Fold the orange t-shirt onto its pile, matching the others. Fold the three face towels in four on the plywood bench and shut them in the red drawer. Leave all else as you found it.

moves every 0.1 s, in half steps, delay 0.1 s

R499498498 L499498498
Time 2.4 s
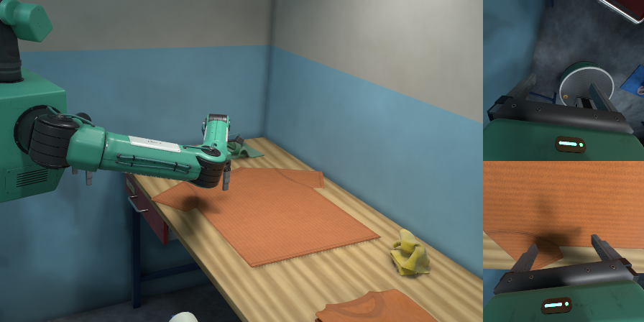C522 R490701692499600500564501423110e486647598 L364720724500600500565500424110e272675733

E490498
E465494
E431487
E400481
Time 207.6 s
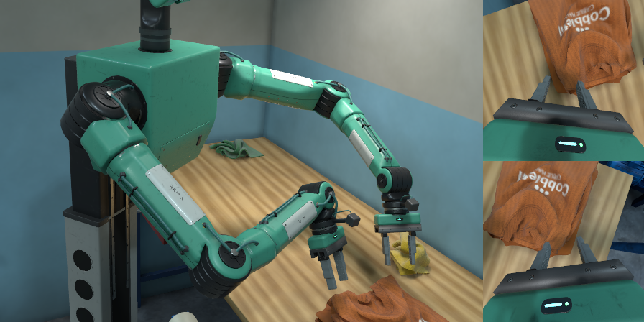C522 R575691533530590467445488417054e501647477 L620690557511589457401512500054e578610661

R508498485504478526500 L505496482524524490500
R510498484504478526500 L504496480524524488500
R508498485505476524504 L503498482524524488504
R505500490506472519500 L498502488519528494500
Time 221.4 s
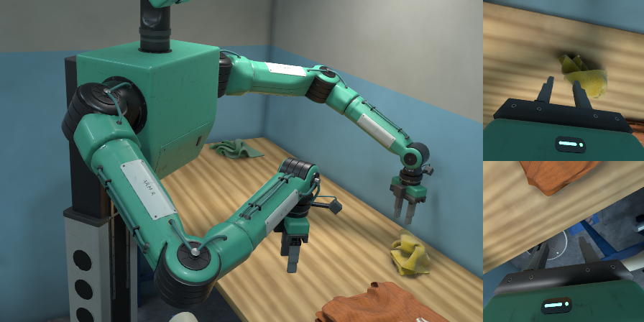C522 R542672524500600500513500401062e487633449 L643700638500600500546500411040e571604682

L510540513500500500500
L507524508
hold
hold
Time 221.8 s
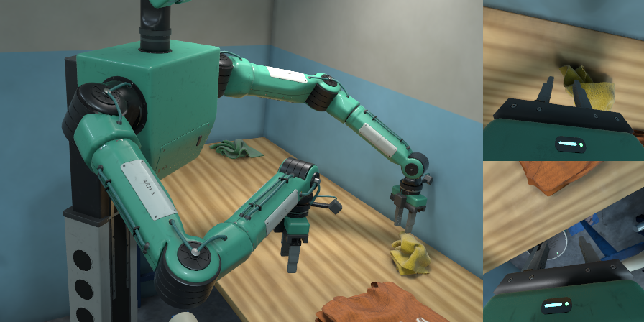C522 R542672524500600500513500401062e487633449 L646708641500600500547500412040e572609678

hold
hold
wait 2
L499496496
hold
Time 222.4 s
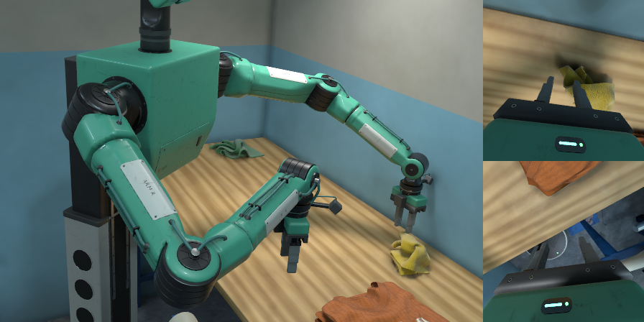C522 R542672524500600500513500401062e487633449 L646708641500600500546500411040e572609678

hold
hold
L492500509492500494500
L487504519482500491496
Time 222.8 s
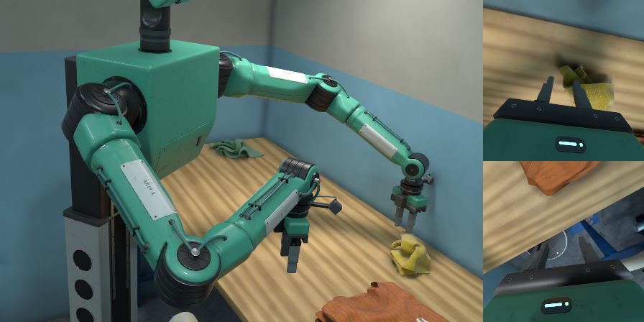C522 R542672524500600500513500401062e487633449 L646708641500600500546500411040e572609678

L482506524477500488500
L482504522477500488496
L484504522477500488500e471500541
L487504519480500489500
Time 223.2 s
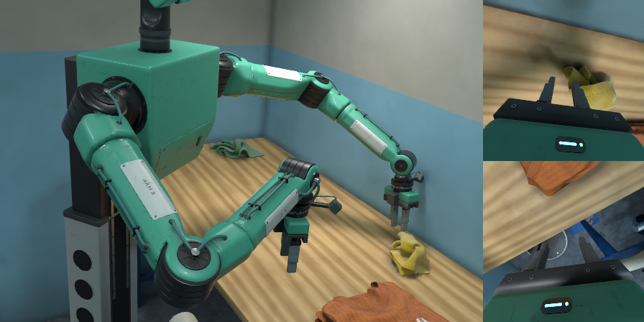C522 R541672524500600500513500401062e487633449 L643710645508599485546483413034e565610689

L492512507487500493500
L497518497495500497500
L501520491
L501522491
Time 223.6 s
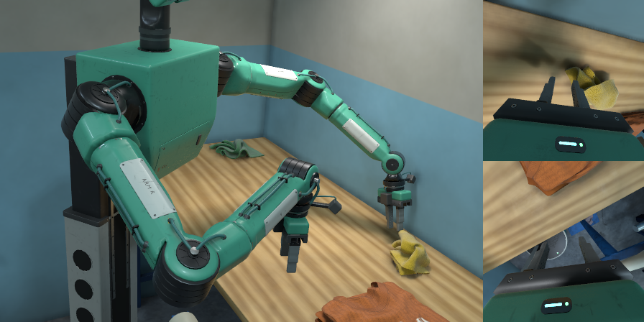C522 R541672524500600500513500401062e487633449 L642713647513596476544472415034e562611692

L501522491
L502518493
L501512489
L504506486
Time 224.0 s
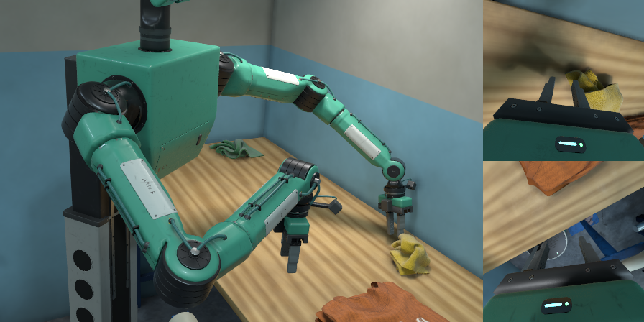C522 R542672524500600500513500401062e487633449 L643718646513596476545473415034e563614689

L505502484
L503502484
L504502486
L504504486
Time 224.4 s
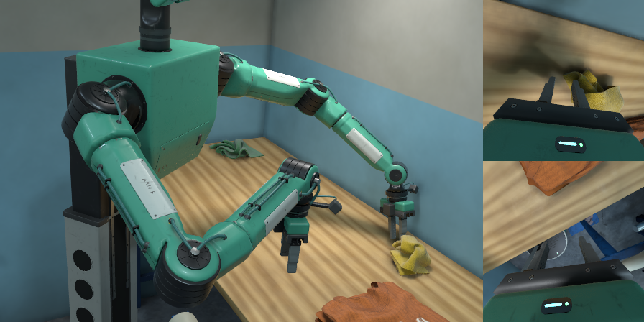C522 R542672524500600500513500401062e487633449 L644720643513596476545473415034e565616686

L503506489
L500510494
L499510496
L499510496
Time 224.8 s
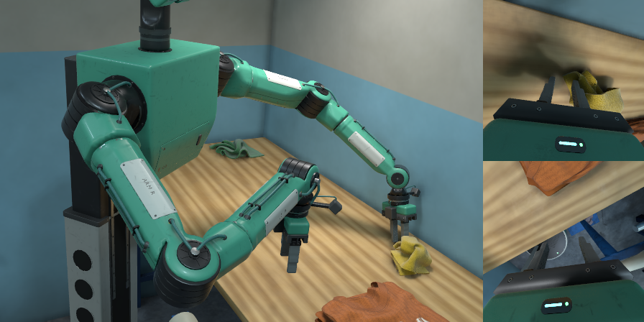C522 R542672524500600500513500401062e487633449 L646722641513596476544473415034e566617684

hold
hold
hold
L499504498500500500495
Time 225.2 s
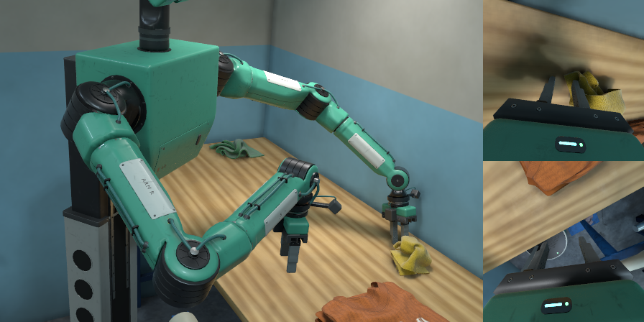C522 R541672524500600500513500401062e487633449 L646723641513596476545473415034e566618683

L499504496500500500490
L500504494
L500502492499500498495
hold
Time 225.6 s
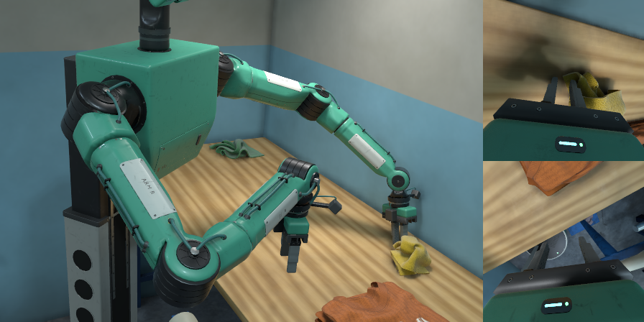C522 R541672524500600500513500401062e487633449 L646723641513596476545473415019e566619682

L500502492498500501495
hold
L500502492499500498494
L501502491
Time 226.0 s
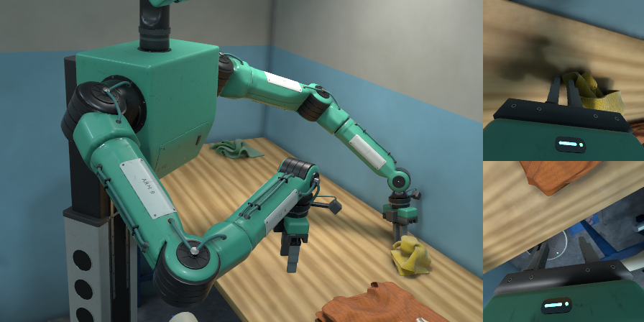C522 R541672524500600500513500401062e487633449 L646723640512596476545473415009e567619682

L500500494499500498497
hold
L499500496500500500495
L501500496
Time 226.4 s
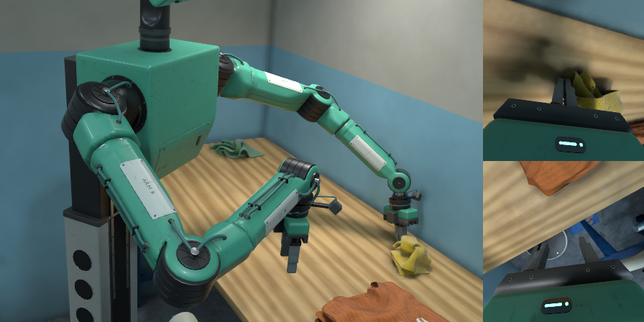C522 R542672524500600500513500401062e487633449 L647724638513596476545473415000e567619681

L499500496
hold
hold
L495494504503500503510
L492490509508500504520
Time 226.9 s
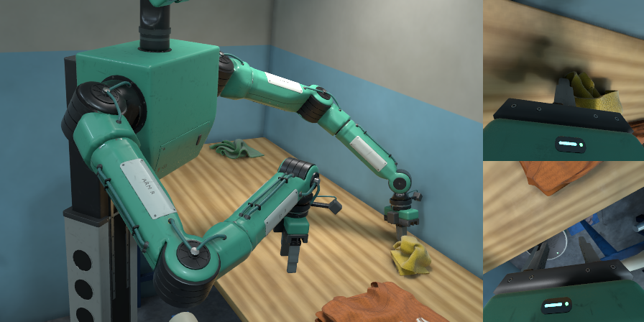C522 R541672524500600500513500401062e487633449 L647724638513596476545473415000e567620680

L491486511509500503500
L490484514509500503508e508484498
L490480514511500507500e513482490
L490480516515500508508e513484488
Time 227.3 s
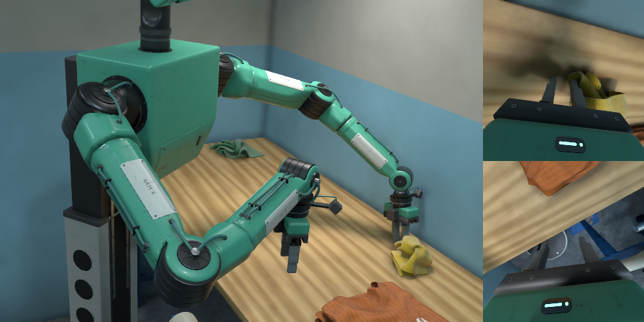C522 R542672524500600500513500401062e487633449 L646722640510598482546480413028e568617681

L490480514518500509500
L490482514515500508500
L494486508510500505500
hold
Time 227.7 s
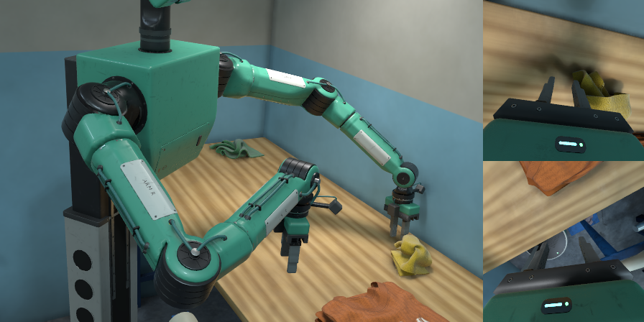C522 R542672524500600500513500401062e487633449 L644718644504600493547492412036e570613680

hold
L496498499
hold
L497496499499502498497
L499490503496512495500
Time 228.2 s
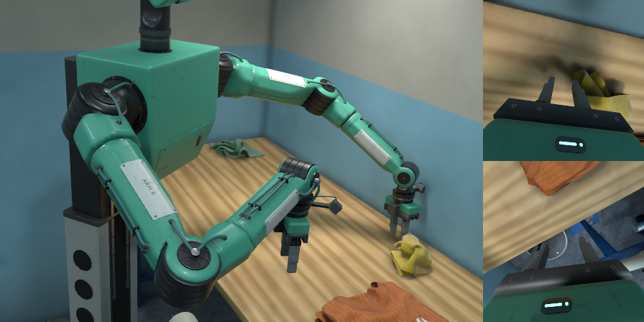C522 R542672524500600500513500401062e487633449 L644718644503600494547493412036e570613679

L500486506493524492497
L501484510491528490500
L502482508490528488497
L502482508490528488500
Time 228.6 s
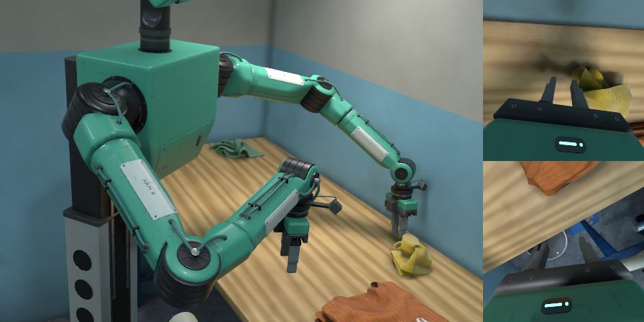C522 R541672524500600500513500401062e487633449 L645716645507599488531486406027e568612683

L502482508491530490497
L502484508491530490500
L502484506493528490500
L501488502494530487500
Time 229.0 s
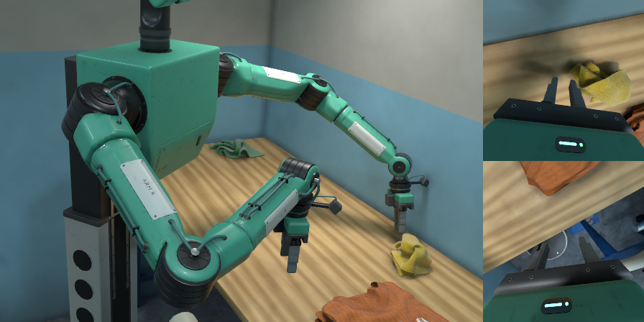C522 R542672524500600500513500401062e487633449 L646713647511597479508478403024e565612688

L501494497494532487500
L500498494494532487500
L500498494496532487500e499504498
L500496494496532487500
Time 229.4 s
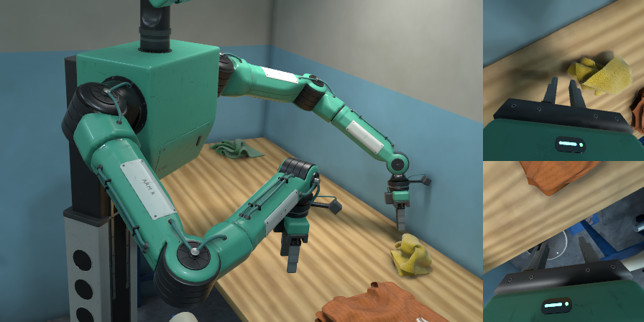C522 R542672524500600500513500401062e487633449 L647712647514595472483474405024e563613691

L500496494496532487500
L500498494496532487500
L500496494496532487500
L500496494496532487500
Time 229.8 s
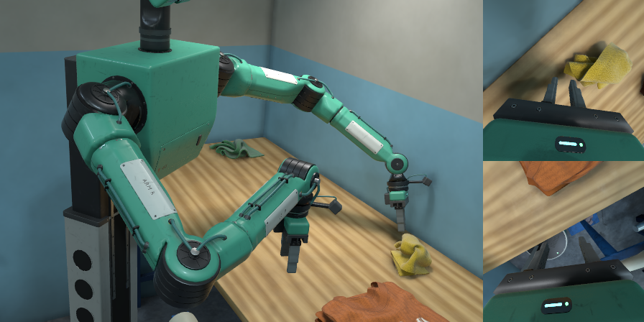C522 R541672524500600500513500401062e487633449 L647712645516592465458475413024e562614691

L501496496496532487500
L500498494496532487500
L500496494496532487500
L500498494496532487500
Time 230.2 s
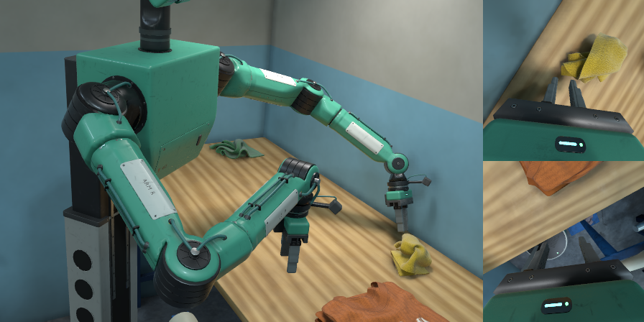C522 R542672524500600500513500401062e487633449 L648712644516590459436477426024e561617691

L500496492496532487500
L500498492496532487500
L500496494496532487500
L501496496496532487500e509512481
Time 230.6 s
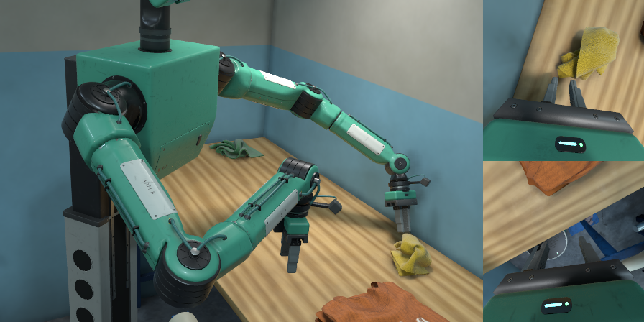C522 R542672524500600500513500401062e487633449 L648712643513587453419482445024e561620690

L500496494496532487500
L500496492496532487500
L500498494496532487500
L502496493496532487500
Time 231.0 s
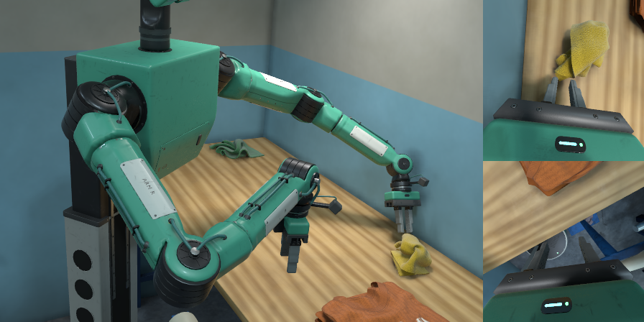C522 R542672524500600500513500401062e487633449 L649712642509584447407489466024e562622687

L500498494498532486497
L498498494498532486500
L500498492496530489500
L499504490498518492500
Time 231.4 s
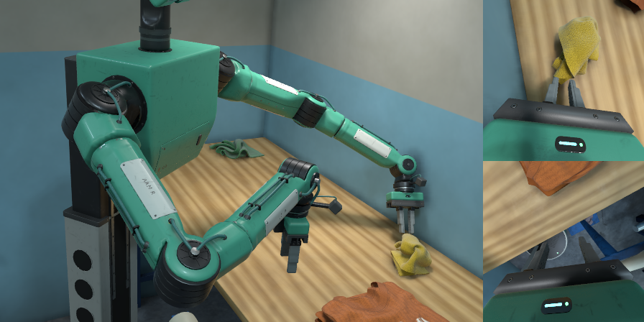C522 R542672524500600500513500401062e487633449 L650712641504582443401498490021e563626683

L498512486
L498518486
L497518484500500500500
L497518484
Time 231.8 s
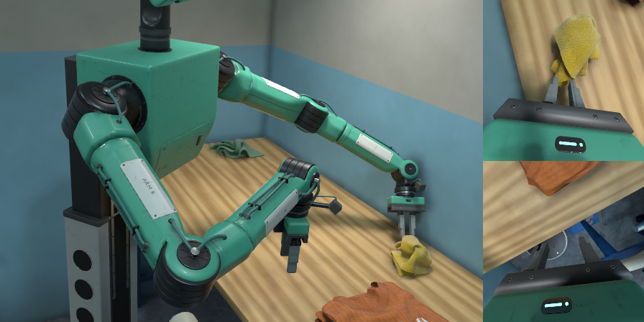C522 R541672524500600500513500401062e487633449 L650716638503582442400500495021e564628679

L498516486
L497508490
L497500497
hold
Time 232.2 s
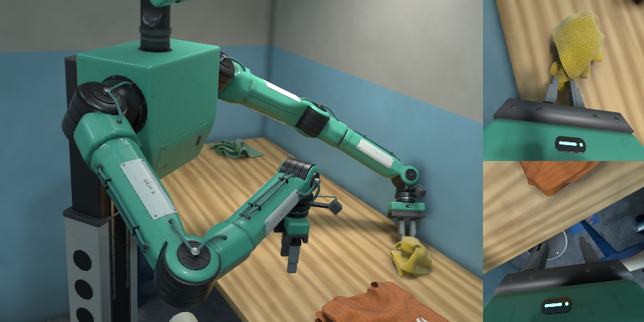C522 R542672524500600500513500401062e487633449 L650719636503582442400500495021e565631675

hold
L495498510
L493498523
L492498530
L493498525
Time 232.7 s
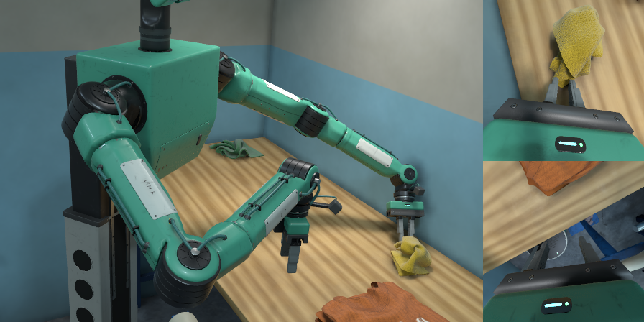C522 R542672524500600500513500401062e487633449 L649719639503582443400500495021e565631676

L495502510
L496504493
L499504484
L499502484e511500480
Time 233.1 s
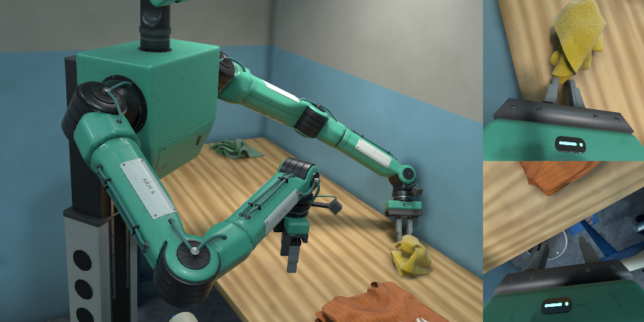C522 R542672524500600500513500401062e487633449 L649720640503582442400500495021e564632676

L499500484
L498498482
L498498480
L498500482
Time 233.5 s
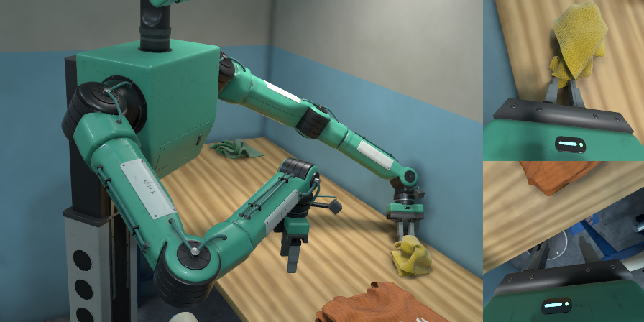C522 R542672524500600500513500401062e487633449 L650721637503582443400500495021e566632674

L498502488
L498506494
L497508497
L495508497
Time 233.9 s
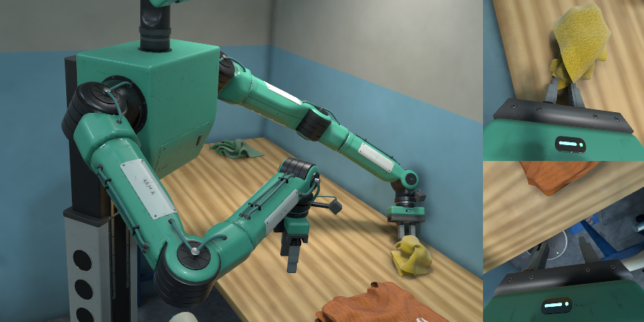C522 R542672524500600500513500401062e487633449 L650723635503582442400500495021e566633671

L495506497
hold
hold
L495506497501500502497
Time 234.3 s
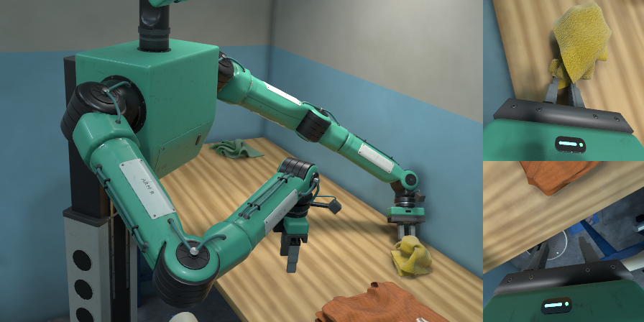C522 R541672524500600500513500401062e487633449 L650723635503582442400501495021e566633670

hold
hold
hold
L493504498502500499496
hold
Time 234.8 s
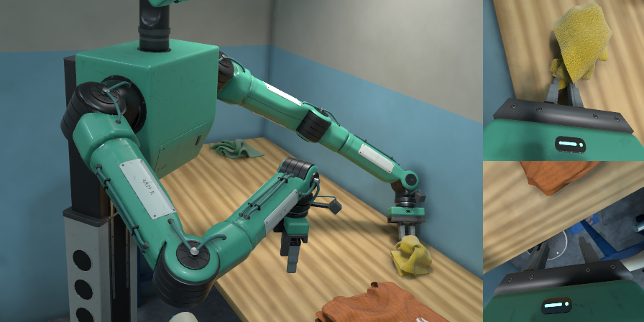C522 R541672524500600500513500401062e487633449 L650723635503582442400500495018e566633670

L493506498501500502496
hold
L493504498501502502497
hold
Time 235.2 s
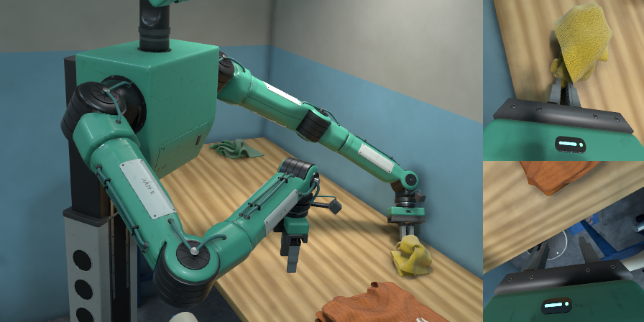C522 R541672524500600500513500401062e487633449 L650723635504582442400501495011e566633670

L493506498501500502497
hold
hold
hold
hold
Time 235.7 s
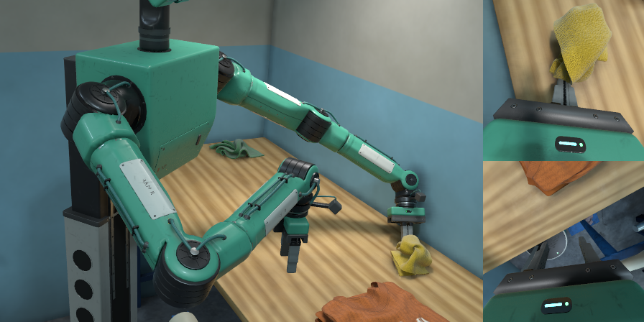C522 R541672524500600500513500401062e487633449 L650723635503581442400500495003e566633670

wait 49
L487492506504496501500
L479478515507490502500
L477466522506488500500
L477460520506488500500
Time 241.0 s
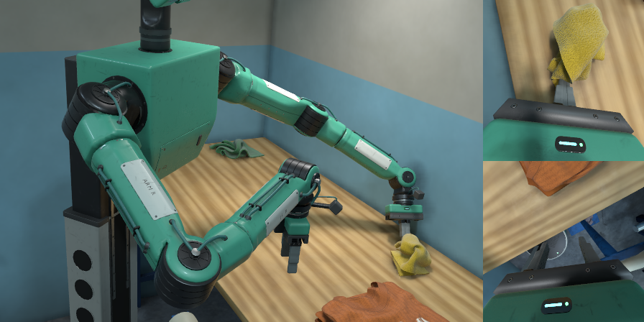C522 R542672524500600500513500401062e487633449 L648720637505583445400500490000e564631677

L479460519507488502500
L480462517505490503500
L481464519504490501500
L481466519504490501500e486462536
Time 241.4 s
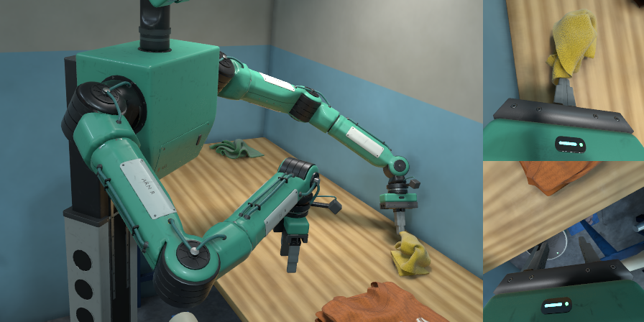C522 R541672524500600500513500401062e487633449 L644713641509585449402500482000e560623690

L487476512504492501500
hold
hold
hold
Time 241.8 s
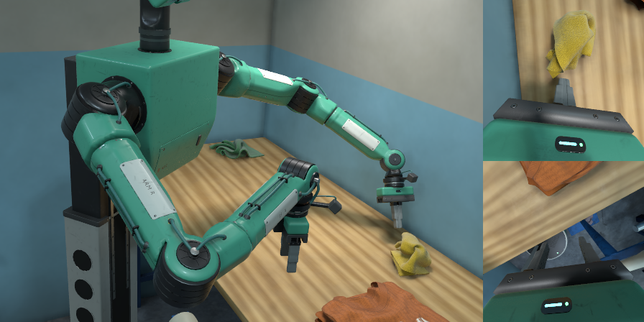C522 R541672524500600500513500401062e487633449 L643709643511587451403500478000e558617695

hold
hold
hold
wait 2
L501490497497498499521
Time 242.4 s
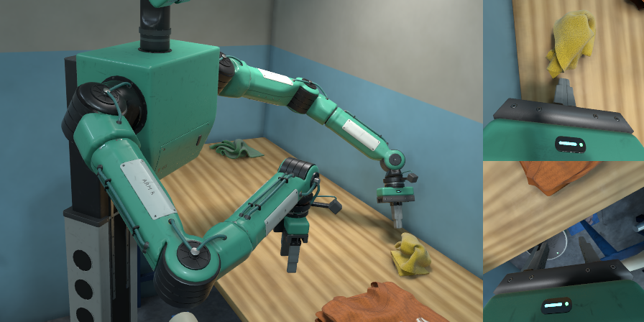C522 R542672524500600500513500401062e487633449 L643709643511587451403500478000e558617695

L506484498497494499540
L506482498497492499533
L508482498497492499532
L508484498497492499500
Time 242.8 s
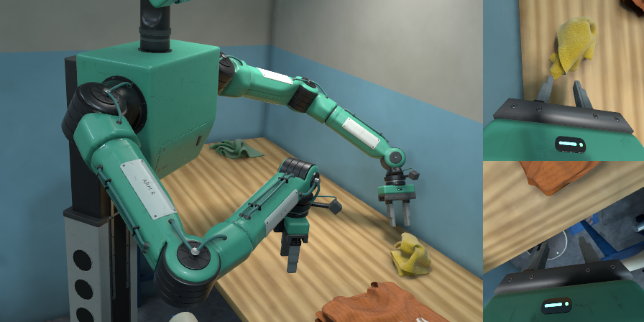C522 R542672524500600500513500401062e487633449 L644707643514586450404500474052e557617696

L507486496497492499500
L503494491
L503504484
L504510480
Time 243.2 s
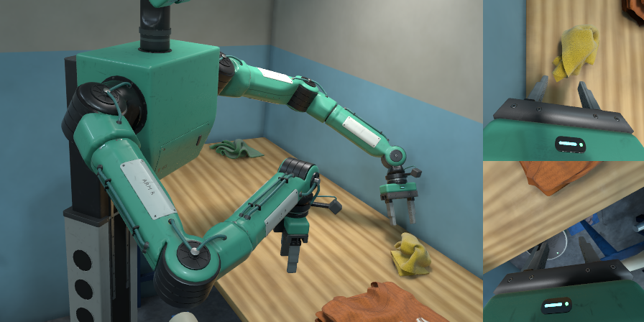C522 R541672524500600500513500401062e487633449 L646705642516585450405500470062e557616696

L504510480
L503510482
L501508483
L499504490
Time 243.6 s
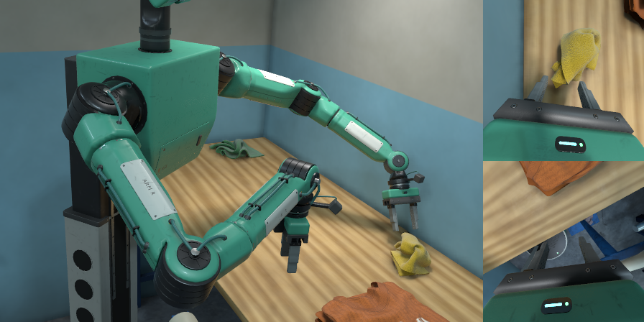C522 R542672524500600500513500401062e487633449 L647708638516585450405500470062e559619693

hold
hold
L497496499
L499498498500500500496
L503502495
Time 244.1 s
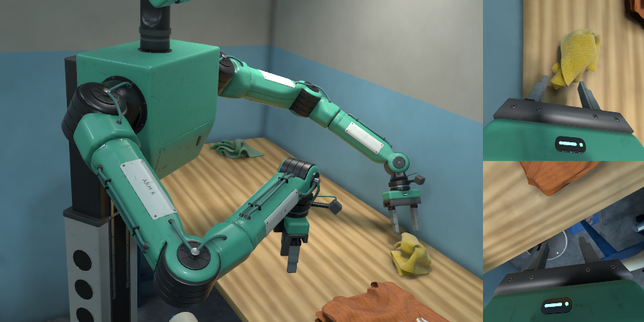C522 R541672524500600500513500401062e487633449 L648708637516585450405500470062e560619692

L505508494500500500496
L506512494
L508512493500500500496
L508510491
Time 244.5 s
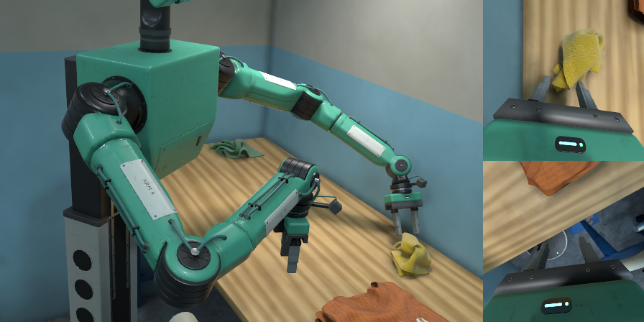C522 R542672524500600500513500401062e487633449 L649711636516585450405500470050e561621689

L508510491
L505510490
L503510489
L503510489
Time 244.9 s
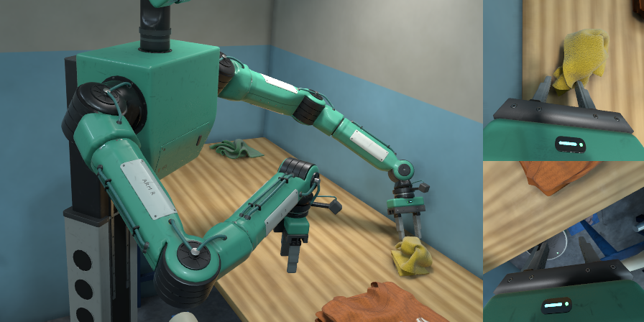C522 R542672524500600500513500401062e487633449 L651714634516585450405500470050e563624685

L502510487
L502510487
L503510489
hold
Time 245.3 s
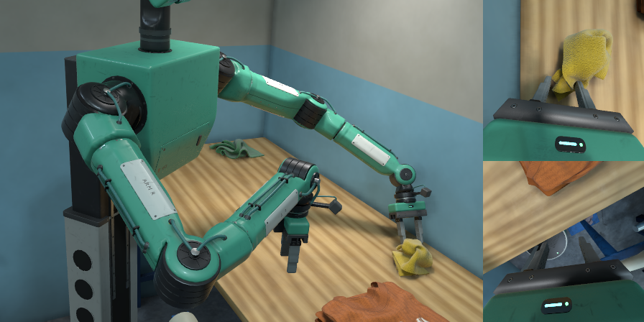C522 R542672524500600500513500401062e487633449 L652717632516585450405500470050e564626682

hold
hold
L497498499499500498489
L497498499
